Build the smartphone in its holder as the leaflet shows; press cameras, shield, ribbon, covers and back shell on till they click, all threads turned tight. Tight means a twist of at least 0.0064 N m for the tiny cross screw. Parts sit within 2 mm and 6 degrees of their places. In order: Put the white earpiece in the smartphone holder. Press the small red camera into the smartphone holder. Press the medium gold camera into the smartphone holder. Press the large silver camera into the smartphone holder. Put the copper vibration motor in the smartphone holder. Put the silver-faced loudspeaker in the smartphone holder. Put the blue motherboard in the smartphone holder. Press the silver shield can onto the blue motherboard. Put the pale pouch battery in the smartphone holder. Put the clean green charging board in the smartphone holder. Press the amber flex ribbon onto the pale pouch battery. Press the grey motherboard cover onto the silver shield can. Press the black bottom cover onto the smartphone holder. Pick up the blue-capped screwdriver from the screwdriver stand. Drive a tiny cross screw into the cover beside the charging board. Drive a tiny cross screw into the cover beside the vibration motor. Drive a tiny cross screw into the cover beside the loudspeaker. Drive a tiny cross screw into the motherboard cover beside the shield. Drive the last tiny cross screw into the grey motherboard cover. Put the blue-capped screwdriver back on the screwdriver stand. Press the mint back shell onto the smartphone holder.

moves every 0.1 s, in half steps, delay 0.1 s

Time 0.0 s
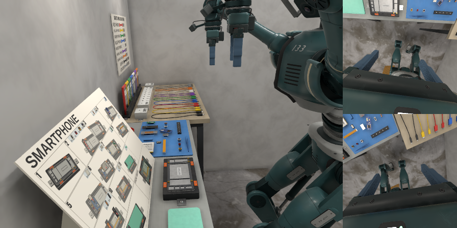C520 R542535504500600499517501599110e587493563 L546524424501600500517500599110e563481351

hold
B501501501
B503505502
B506510504
B509515507
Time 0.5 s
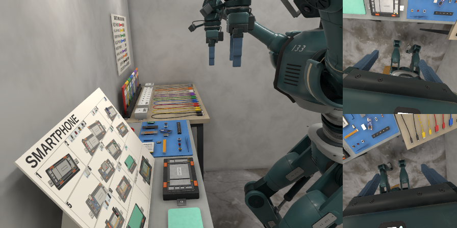C520 R541535503500600499516501599110e586493562 L545524423501600499517500599110e563481351

B512520509
B514524510
B516528512
B518531514
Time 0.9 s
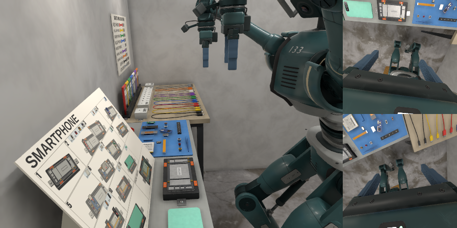C520 R532535491500600499513501599110e577493553 L539524412501600500514500599110e559481341

B519533515
B520535515
B521535515
B522536516
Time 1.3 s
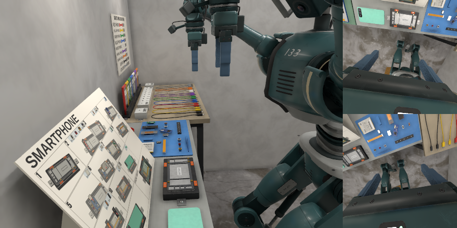C520 R519535473500600499509501600110e562493538 L530524394501600500509500600110e554481325

B521536516
B520535516
B519533515
B518531513
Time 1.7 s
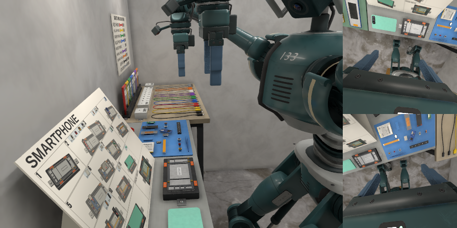C520 R506535453501600500504500600110e546493520 L521524375501600500504500600110e548481307

B517529512
B515525511
B512520510
B509516507
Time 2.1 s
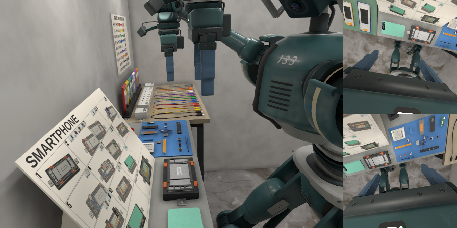C520 R497535438501600500500500600110e534493505 L514524360501600500501500600110e544481293

B507511505
B504507503
hold
hold
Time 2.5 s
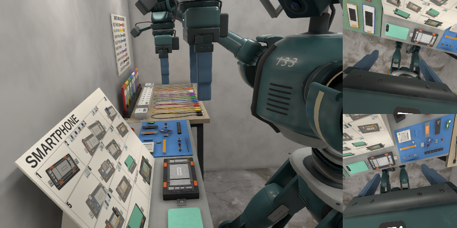C520 R494535432501600500499500600110e529493498 L512524354501600500499500600110e543481286

hold
hold
hold
hold
hold
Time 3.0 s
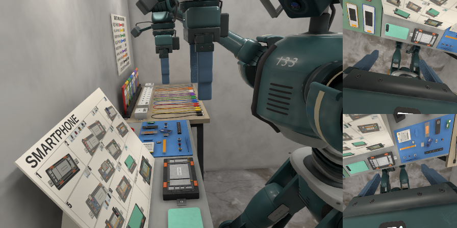C520 R494535432501600499499501600110e529493498 L512524355501600500499500600110e543481286

R499510513500500500460 L502508489
R498520531500500500460 L502516473
R495536555500500500460 L505530452
R492550575500500500460 L510540433
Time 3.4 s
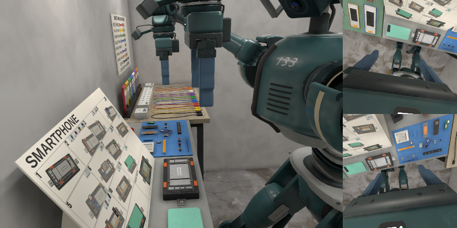C520 R494538437500600499499501600091e530495501 L513526350501600500499500600110e544483284

R492556584500500500460 L509546424
R491556585500500500460e543544549 L508548421
R491558588501500498460e546540544 L509550419
R491558588503500499460 L511550420
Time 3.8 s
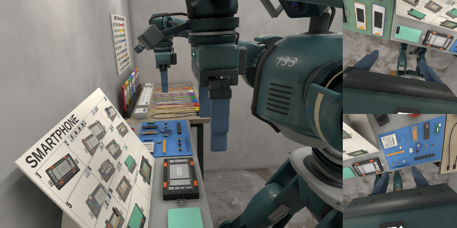C520 R492551456501600499499501600055e538505513 L515537333501600500499500600110e551496271

R491558588502500501465 L510548422
R491558588 L509544426
R490556587 L507532446
R490560587 L504520465
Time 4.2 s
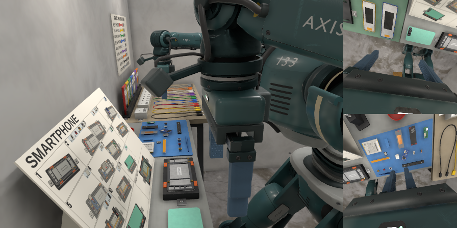C520 R490564476501600500499500600019e548515521 L517547317501600501499499600110e563511262

R492570572 L501508487
R493582554500500500500
R497586528 L500500500
R499582509e500510500
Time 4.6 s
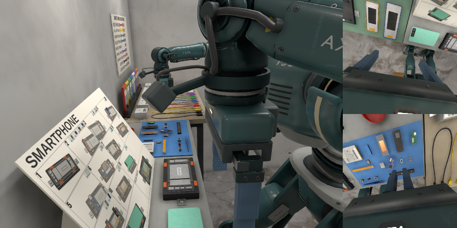C520 R489581490501600500499500600016e555522524 L517549314501600500499500600110e566515260

R498560499 Le502494501
R498536499
R500516500
hold
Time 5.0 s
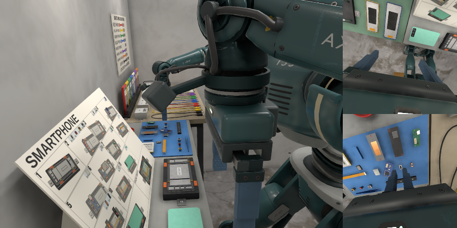C520 R489593491501600500499500600016e555524524 L517549314501600500499500600110e566515260

hold
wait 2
R502512501
R503524502
R502532504502500501500
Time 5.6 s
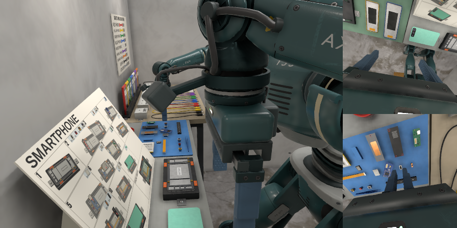C520 R489593491501600500499500600016e555524524 L517549314501600500499500600110e566515260

R501534503
R500526500
R500514500
hold
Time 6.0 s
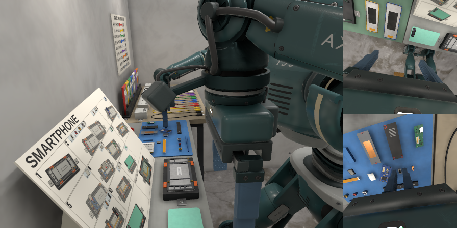C520 R489600491500600501499499600016e554525524 L517549314501600500499500600110e566515260

hold
R500500500500500500494
hold
R500500500500500500496
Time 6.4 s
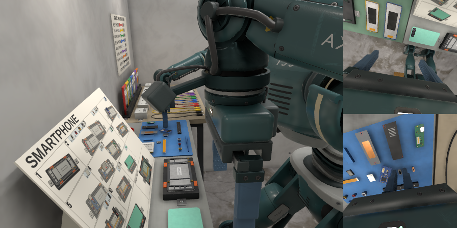C520 R489601491500600501499499600013e554525524 L517549314501600500499500600110e566515260

R500500500500500500497
hold
hold
R500500500500500500497
hold
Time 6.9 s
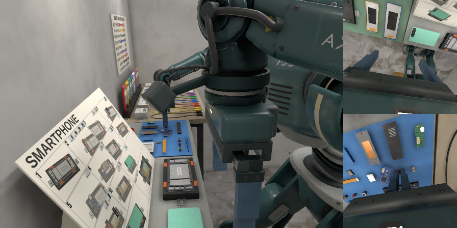C520 R489601491500600501499499600007e554525524 L517549314501600500499500600110e566515260

hold
R500488500
R499474497501500498500
R503462483
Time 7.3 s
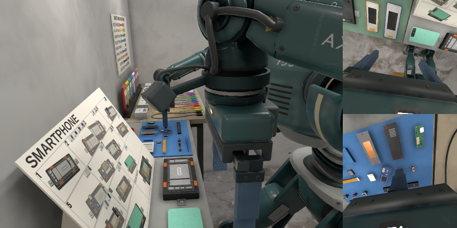C520 R489600491500600501499499600000e554525524 L517549314501600500499500600110e566515260

R504470481
hold
hold
R500492500
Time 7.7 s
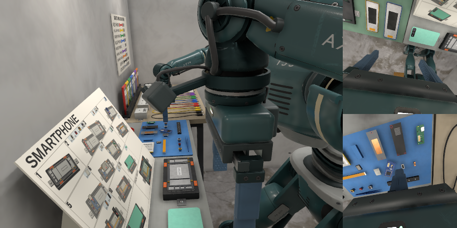C520 R490594489501600501499499600000e554524524 L517549314501600500499500600110e566515260

R499486502500500500516
R498498511
R498518520
R499524513
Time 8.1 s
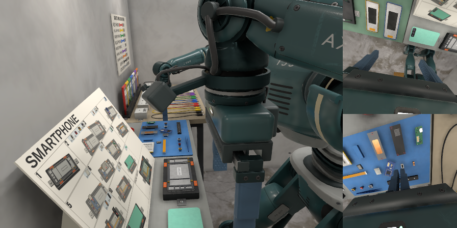C520 R489593489501600501499499600009e554524524 L517549314501600500499500600110e566515260

R500520504
R500512500499500502500
hold
hold
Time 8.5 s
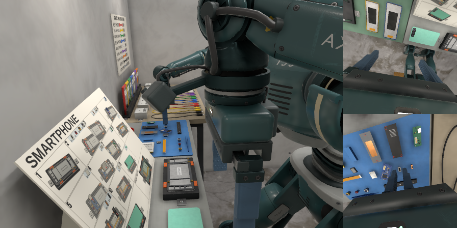C520 R489597491501600501499499600016e555525524 L517549314501600500499500600110e566515260

hold
R498510499
R498520499
R500518500
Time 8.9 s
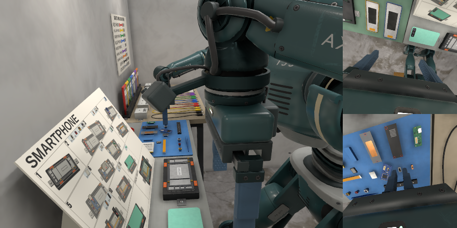C520 R489598491500600501499499600016e554525524 L517549314501600500499500600110e566515260

R500512500
hold
R500502500
R500500500500500500494
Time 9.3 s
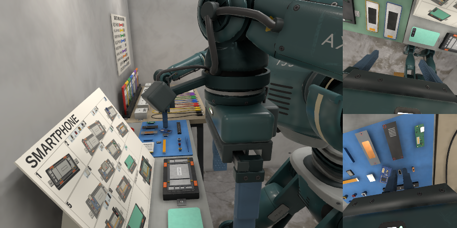C520 R489601491500600501499499600016e554526524 L517549314501600500499500600110e566515260

hold
R500500500500500500497
hold
R500500500500500500497
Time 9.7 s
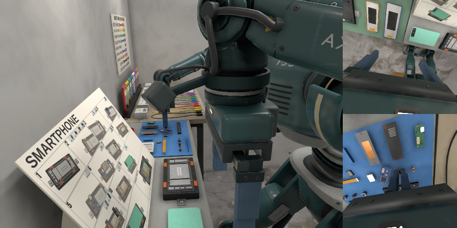C520 R489601491500600501499499600008e554526524 L517549314501600500499500600110e566515260

hold
hold
hold
R500488500
R500474496
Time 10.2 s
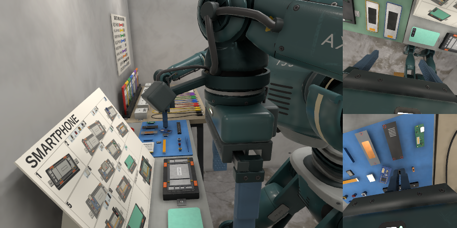C520 R489601491500600501499499600007e554526524 L517549314501600500499500600110e566515260

R504458481
R506450462501502498500
R512464430
R515488404e460484485
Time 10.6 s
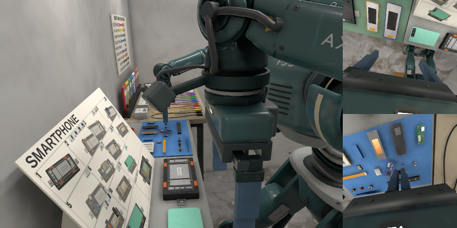C520 R490593487500600501499499600007e554524524 L517549314501600500499500600110e566515260

R517500394e448482478
R517500394e440484471
R517500394e434484463
R517500394e431484456
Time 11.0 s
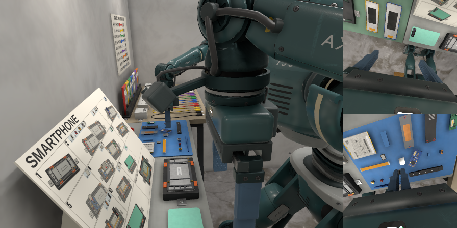C520 R493591464501600501500499600007e542521519 L517549314501600500499500600110e566515260

R517500394e429484448
R518500392
R518500392
R520500393
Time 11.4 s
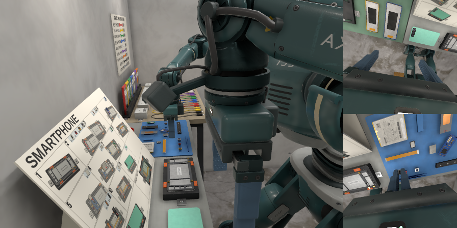C520 R497591444501600501500499600007e526517507 L517549314501600500499500600110e566515260

R517500394
R517500394500498500500e439492407
R515500393e446492403
R515500393e455498403
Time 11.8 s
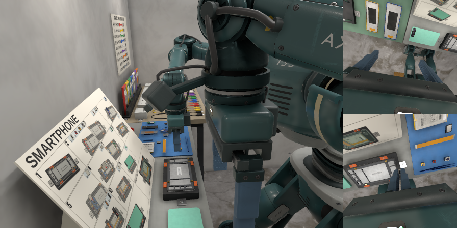C520 R501591417501600501499499600007e511516488 L517549314501600500499500600110e566514260

R516500395e465500400
R518500396
R516506403
R513512417
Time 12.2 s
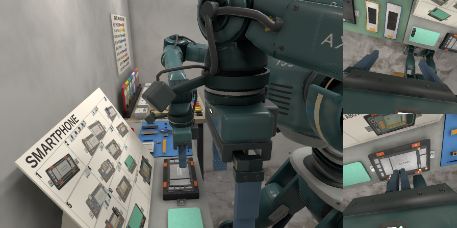C520 R505591393501600502499498600007e503516465 L517549314501600500499500600110e566515260

R506520450
R502524485
R499516502
hold
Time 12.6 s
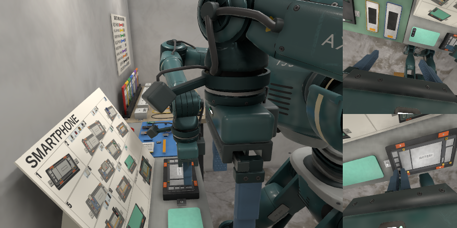C520 R507595381501600501499499600007e501519453 L517549314501600500499500600110e566515260

hold
hold
R502506497497500501500
R504512493
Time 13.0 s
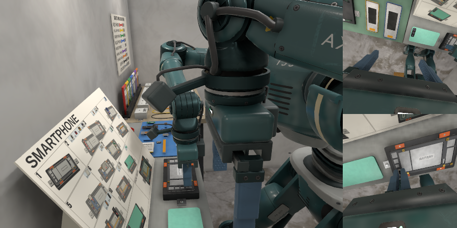C520 R507596381501600501499499600007e501520453 L517549314501600500499500600110e566515260

R505512496
R501508498
hold
hold
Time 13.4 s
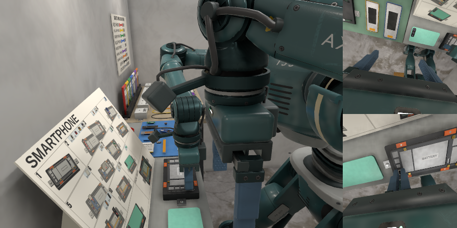C520 R508598380501600500499500600007e501521453 L517549314501600500499500600110e566515260

hold
R500500500500500500505
hold
hold
hold
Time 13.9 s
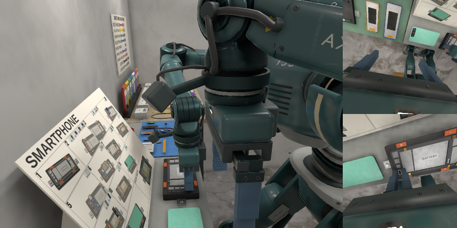C520 R508598380501600500499500600012e501521453 L517549314501600500499500600110e566515260

R500494500
R500484500
R498474511500500500509
R499466529
R498472555
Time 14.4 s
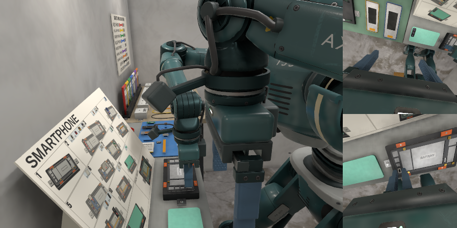C520 R507596381501600500499500600012e501519454 L517549314501600500499500600110e566515260

R496486581
R495498597
R494500599e529492599
R494500599e537492594
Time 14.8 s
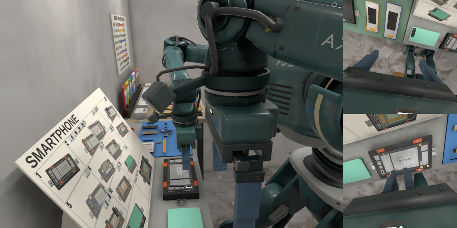C520 R506591398501600499499501600021e504517471 L517549314501600500499500600110e566515260

R494500599e544498594
R494500599e552500592
R492500598
R494500599
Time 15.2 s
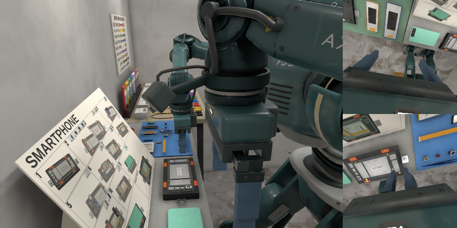C520 R505591420501600499499501600021e514516492 L517549314501600500499500600110e566515260

R494500599
R495506590
R495516574
R497522552501500498500e536508529
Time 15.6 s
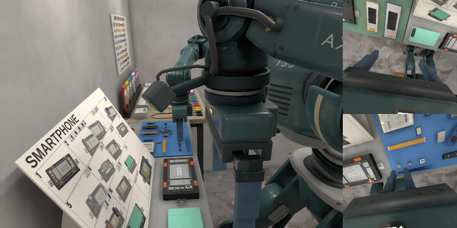C520 R504591441501600499499501600021e530519510 L517549314501600500499500600110e566515260

R498524522
R498518503
hold
R500502500
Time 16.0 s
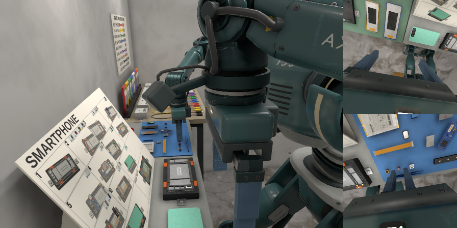C520 R503596448501600500499500600021e534521514 L517549314501600500499500600110e566515260

hold
hold
R499512497
R499522495
R499520495
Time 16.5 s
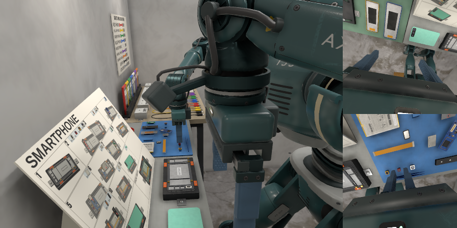C520 R503598448501600500499500600021e534521513 L517549314501600500499500600110e566515260

R499512497
R500506500
hold
hold
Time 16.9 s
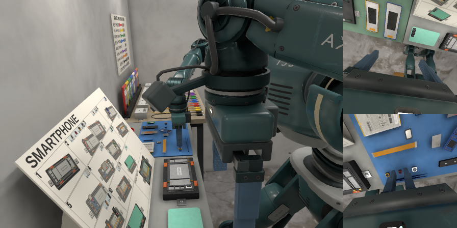C520 R503600447501600500499500600021e532522513 L517549314501600500499500600110e566515260

R500500500502500501479
hold
hold
hold
hold
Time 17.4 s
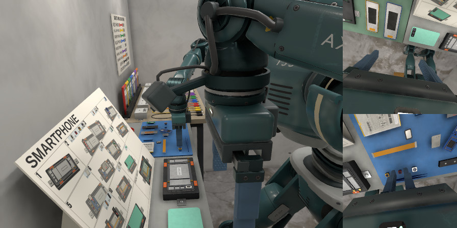C520 R503600447501600501499499600021e532522512 L517549314501600500499500600110e566515260

hold
hold
hold
hold
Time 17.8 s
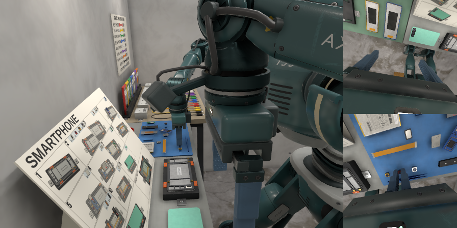C520 R503600447501600501499499600008e532522512 L517549314501600500499500600110e566515260

hold
R500490500
R501478498498498499500
R501462487
R500452469500500500500
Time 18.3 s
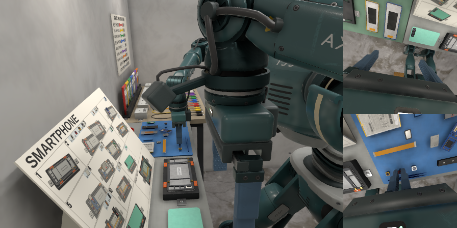C520 R503599447501600501499499600008e533521513 L517549314501600500499500600110e566515260

R500466442
R500488414e431480433
R500498400
R498498398
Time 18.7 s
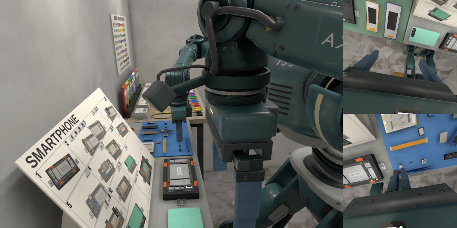C520 R503591438501600500498500600008e523517504 L517549314501600500499500600110e566514260

R501500401
R501500401
R499500401e455496403
R500500400
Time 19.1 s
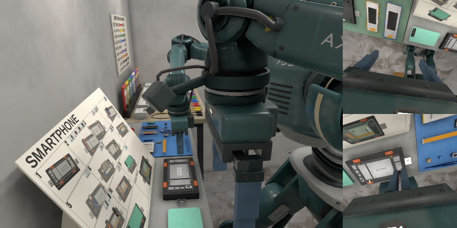C520 R503591412501600501498499600008e509516484 L517549314501600500499500600110e566514260

R500500402
R500500402
R500508414
R500516430
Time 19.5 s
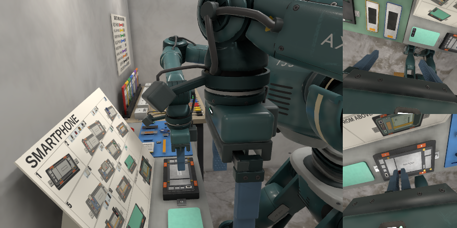C520 R503591392502600500498500600008e502517463 L517549314501600500499500600110e566515260

R500520461
R500522488
R499514502
hold
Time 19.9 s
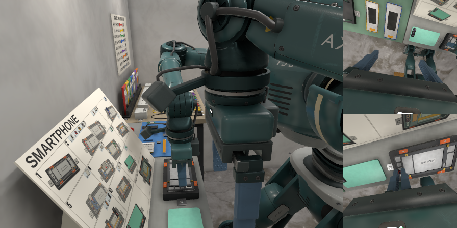C520 R503595380501600500498500600008e501520453 L517549314501600500499500600110e566515260

hold
R500500500
hold
R500504500
R499506502500498500500
